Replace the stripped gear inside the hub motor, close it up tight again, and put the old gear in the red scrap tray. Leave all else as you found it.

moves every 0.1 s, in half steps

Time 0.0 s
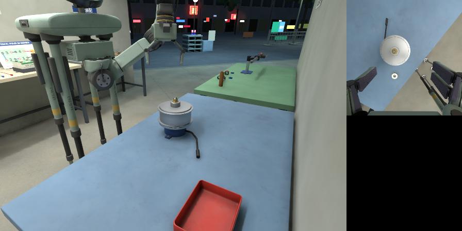C525 R491538443498599487400497491120e475518529

R500500500500500500460
R503500503500502497460
R508502509499506493460
R518504519500514484460
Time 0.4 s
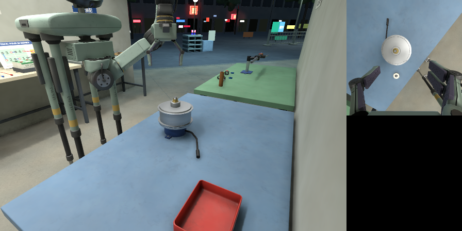C525 R492538444501599487400500494105e475519530

R527506529502524475460
R537508537503530466460
R542512543506536461460
R544514546509538458464
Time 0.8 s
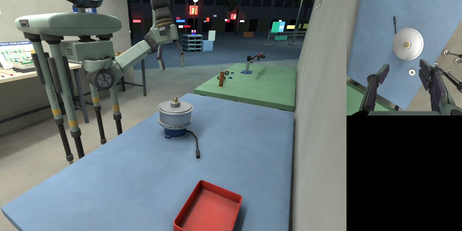C525 R500540452523597488404524517068e473523537

R546514548512538456500
R546516548514536457500
R546518548516534457500
R546518548519534458500
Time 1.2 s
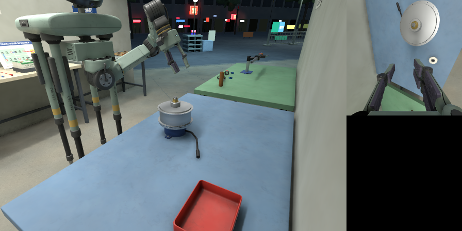C525 R509543462548587489424548543046e469531548

R546518548522532458500
R546520548523530459500
R546522548525530458500
R541520546526528460500
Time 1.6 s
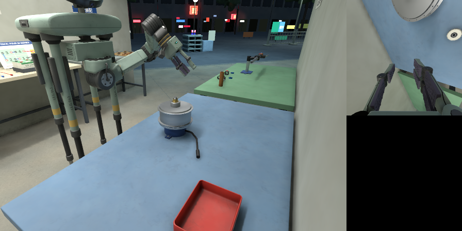C525 R519548472570571489452557567046e463540559

R536518540526522463500
R529514531521516472500
R519510523515510480500
R510504512507506489500
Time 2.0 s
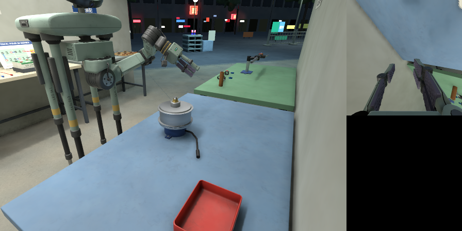C525 R524550478581559490470554578046e456547566

R503502503
hold
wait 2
B500499500
B501497502
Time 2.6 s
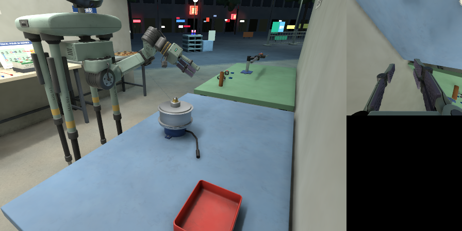C525 R524550479581558490471554579046e455548567

B501493504
B502489506
B502485507
B503482508
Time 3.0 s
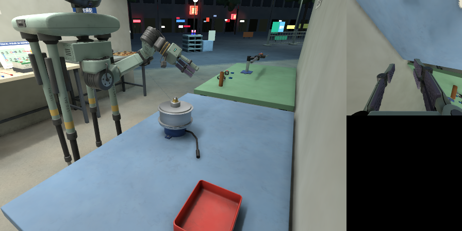C525 R523550477581558491469554578046e453548564

B504478510
B505475512
B505472514
R500500500 B505469515
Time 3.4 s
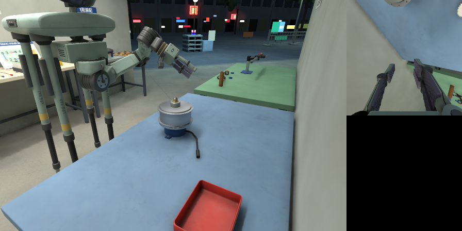C525 R519550474581558494467554577046e447548559

B506466517
B507464518
B507462519
B507459520
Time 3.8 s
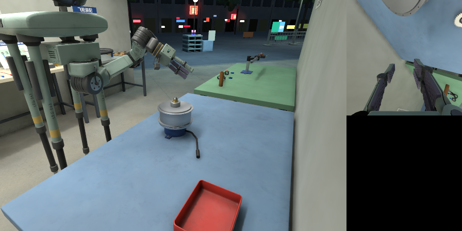C525 R515550469581558498463554575046e438548550

B508458521
B508456521
B508456521
B509454523
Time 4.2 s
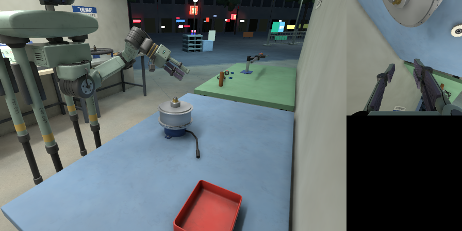C525 R509550462581558503459554573046e428548538

B509453523
B509453523
B509453523
B509453524
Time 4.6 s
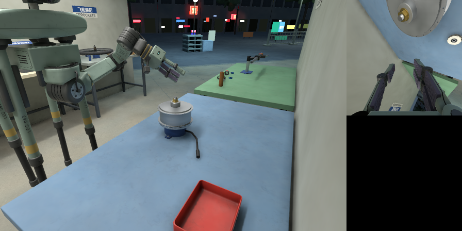C525 R504550455581558508454554570046e418548525

B508453523
B508453523
B508456521
B508457521
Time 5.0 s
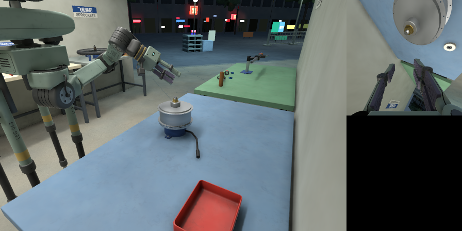C525 R499550447580558513449554567046e408548512

B508458521
B508459520
B507461519
B506464518
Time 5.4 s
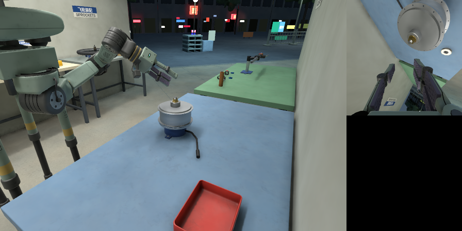C525 R496550440579558518446554564046e401548500

B506467516
B506470515
B505473514
B504476512
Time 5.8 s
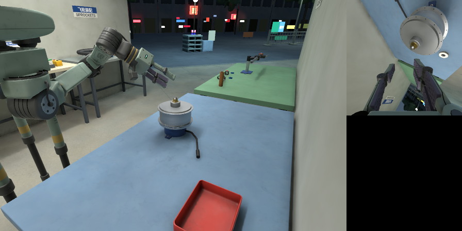C525 R493550435578558522443554561046e396548490

B503480510
B503483508
B503486507
B502489505
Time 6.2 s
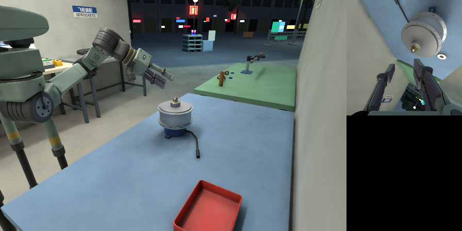C525 R492550432578558524441554560046e393548484

B501493503
hold
hold
hold
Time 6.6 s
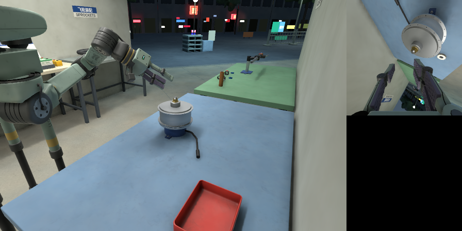C525 R491550431578558524441554560046e392548483

R503500500501502504500
R504502502502504512500
R509504505502506522500
R512506505504510530500
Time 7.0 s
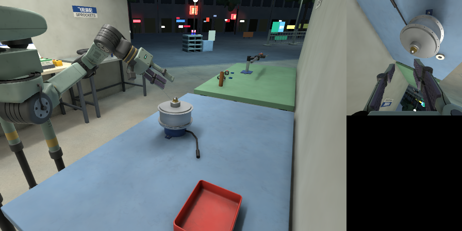C525 R492551432574564523438549562046e394546482

R515506506505516537500
R515508506504518541500
R516510507502520543500
R516510507502520543500
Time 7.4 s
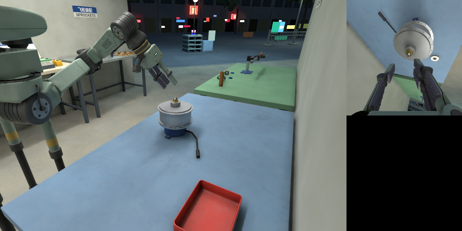C525 R495552433555582517435529570046e402540479

R516510507499520543500
R515510506499522543500
R515514506498522541500e544470471
R515514506495524541500e543466467
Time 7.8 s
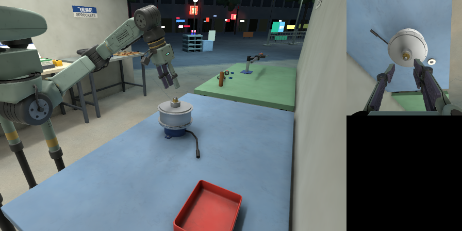C525 R499555434530595509441511580046e412535474

R514514507494522539500
R512516505494522536500
R510518502495518528500e539492475
R507518502495514522500e522482479
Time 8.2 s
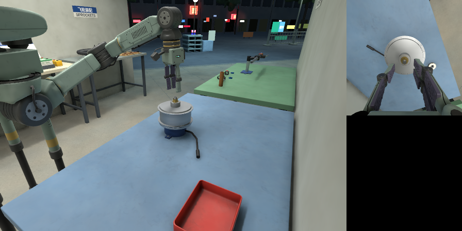C525 R501558435505600501452501588046e421532467

R503518503e508488491
R501520502e500502500
R501514502500500500500
R500506500
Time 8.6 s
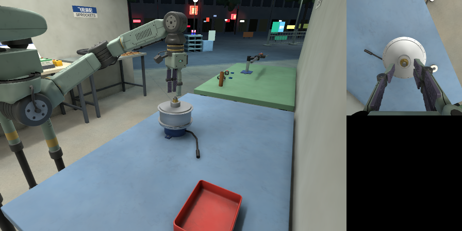C525 R502562436500600500455500589046e422531466

R500500500
hold
hold
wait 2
R500504500500496500484
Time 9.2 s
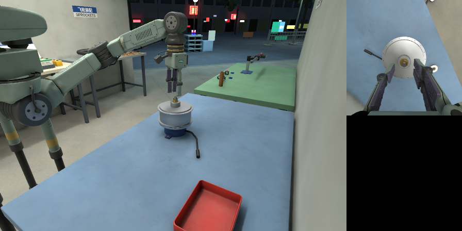C525 R502562436500600500455500589046e423531466

R501510502500494500500
R501522502500494500500
R500530500
R500530500
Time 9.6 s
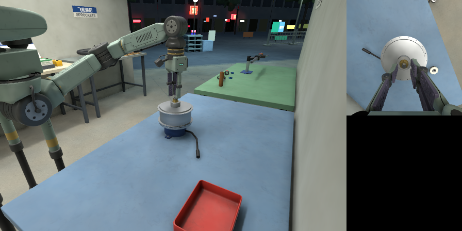C525 R502566436500600500452500588030e422533467

R500524500
hold
hold
R502500499
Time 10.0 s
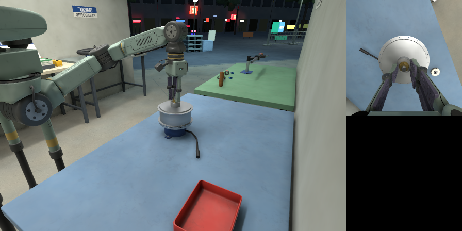C525 R502569436500600500452500588030e422534468

hold
hold
hold
R498500501500500500470
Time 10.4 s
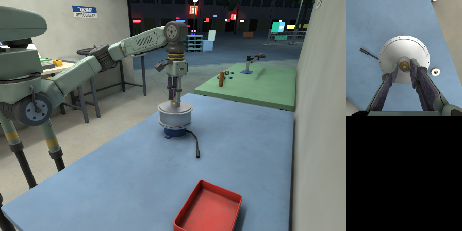C525 R502569436500600500452500588030e422534468

hold
R500500500
hold
hold
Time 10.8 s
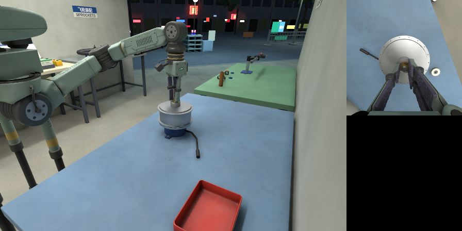C525 R502569436500600500452500588019e422534468

hold
hold
hold
R500500500500488500500
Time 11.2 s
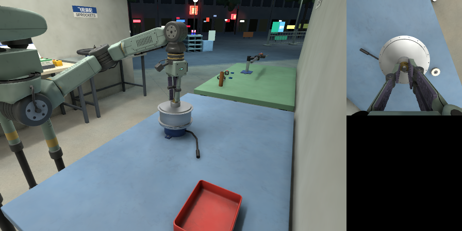C525 R502569436500600500451500587019e422534468

R500500500500464500500
R500500500500434500500
R500500500500410500500
R500500500500394500500
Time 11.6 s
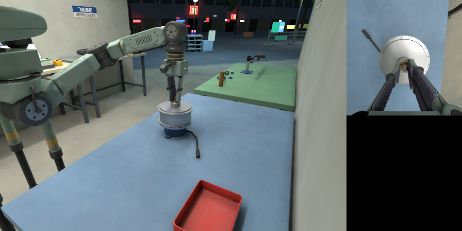C525 R502569436500600500415500553019e421532468

R500500500500390500500
R500500500501386502500
R500500500501390502500e496486495
R500500500500386500500e500492497
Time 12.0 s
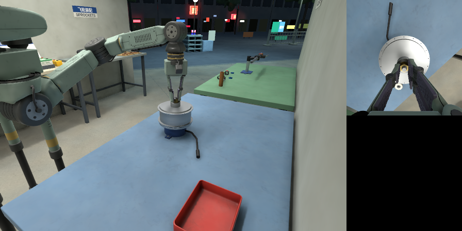C525 R502569436500600500403500476019e419528467

R500500500500388500500
R500500500500388500500e500500500
R500500500500386500500
R500500500501386502500e504508502
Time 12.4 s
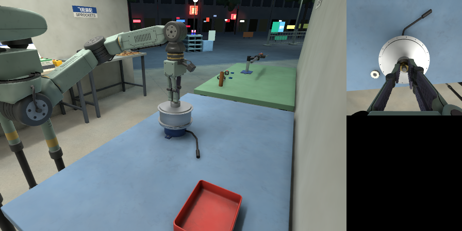C525 R502569436500600500449500414019e419527466

R500500500501386502500e503504500
R500500500500386500500
R501500502500386500500e500500500
R501500502500386500500
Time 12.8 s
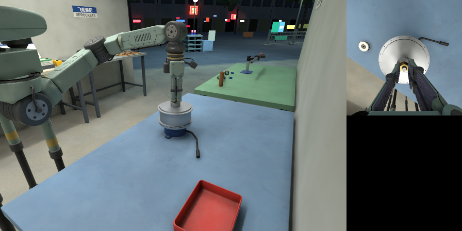C525 R502569436500600500527500404019e419527466

R500500500500388500500e504508502
R500500500500388500500e501504502
R500500500500386500500
R501500502501388502500e502500499
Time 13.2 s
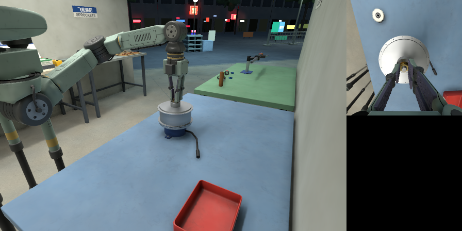C525 R502568435500600500588500452019e419526466

R501500502501388502500
R501500502500388500500e504508502
R498500501500386500500e501504502
R498500501500388500500e501504502
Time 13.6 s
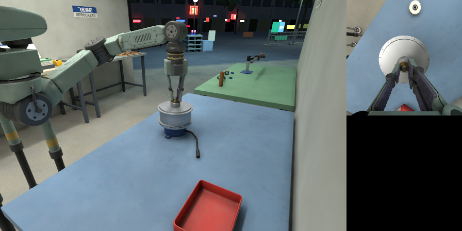C525 R502568436500600500596500529019e419527467

R498500501501388502500e501504502
R498500501501412502500
R498500501500454500500
hold
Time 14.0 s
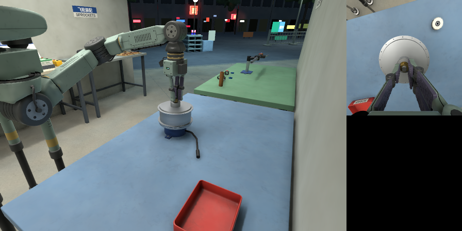C525 R502568436500600500570500572019e419527467

hold
hold
R498500501500500500510
hold
hold
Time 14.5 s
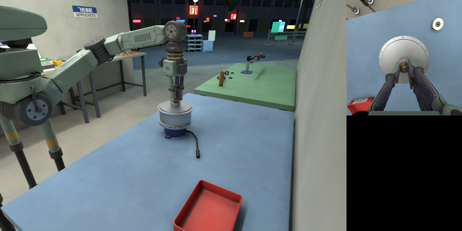C525 R502568436500600500569500572022e419527467

hold
R502500499
hold
R500500500500514500500
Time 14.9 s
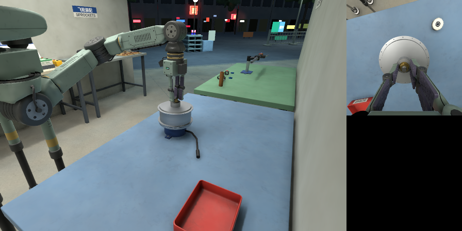C525 R502568436500600500569500572029e419527467

R500500500500538500500
R500500500500568500500
R500500500500594500500
R500500500500610500500
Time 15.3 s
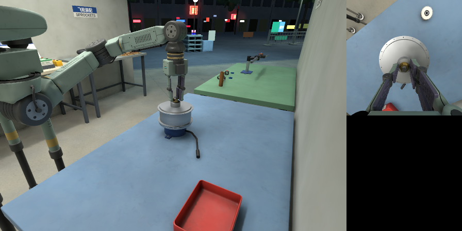C525 R502568436500600500593500536029e420530467

R500500500500618500500
R502500499500618500500
R500500500500616500500e506510500
R500500500500618500500e500502500
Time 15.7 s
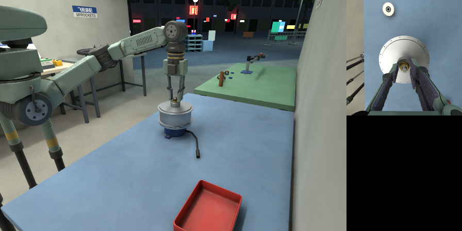C525 R502568436500600500590500456029e422534468

R500500500500618500500
R500500500500620500500e500500500
R500500500500618500500e497496500
R500500500499618498500
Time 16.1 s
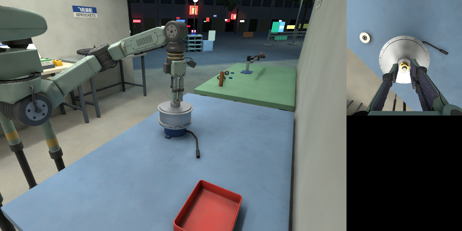C525 R502568436500600500527500404029e422534468

R500500500499618498500e498500501
R500502500500618500500e497496500
R500498500500618500500
R500500500500618500500e499496498
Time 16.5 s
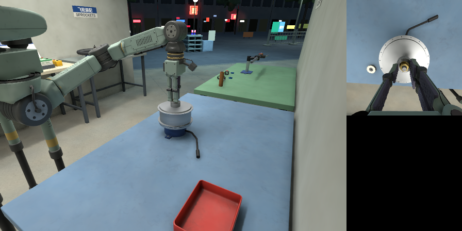C525 R502568436500600500446500416029e422535468

R500500500500616500500
R500498500500616500500e503504500
R500500500499616498500e500496500
R500502500499618498500
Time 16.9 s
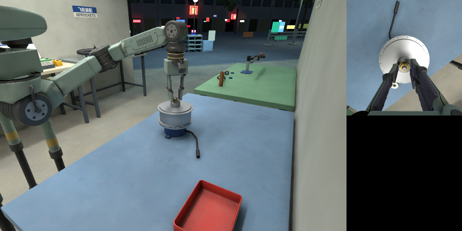C525 R502568436500600500401500483029e422534468

R498500501500616500500e501506502
R500500500500616500500e499494498
R502500499500616500500
R500500500500616500500e503506500
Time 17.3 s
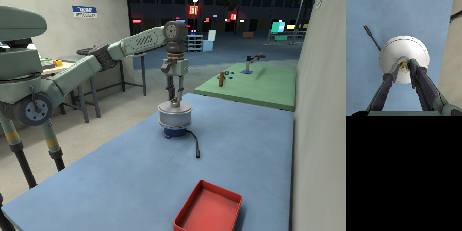C525 R502568436500600500421500561029e422534468

R500502500500618500500e499496498
R500500500500592500500
R500498500500548500500
hold
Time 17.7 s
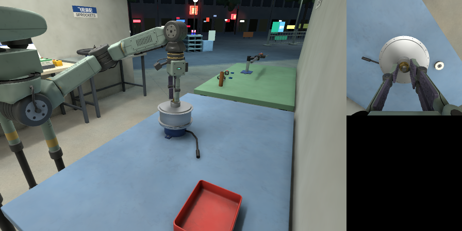C525 R502568436500600500472500596029e422534468

hold
hold
R500500500500500500472
hold
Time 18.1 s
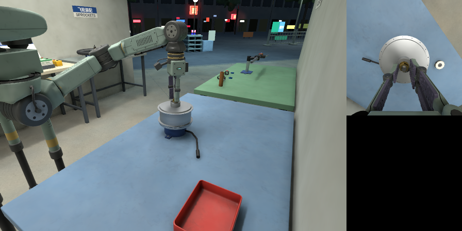C525 R502568436500600500473500596025e422535468

hold
hold
R498500501
hold
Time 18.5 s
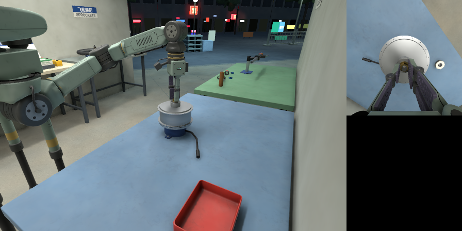C525 R502568436500600500473500596019e422535468

hold
hold
R498500501500486500500
R498500501500462500500
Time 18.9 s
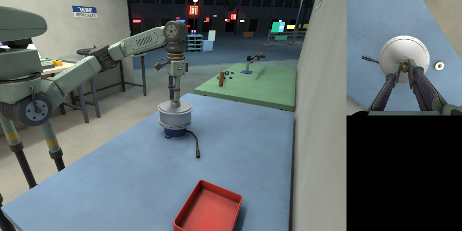C525 R502568436500600500466500594019e422534468

R498500501500432500500e492478496
R498500501500404500500
R498500501500388500500
R500500500501380502500
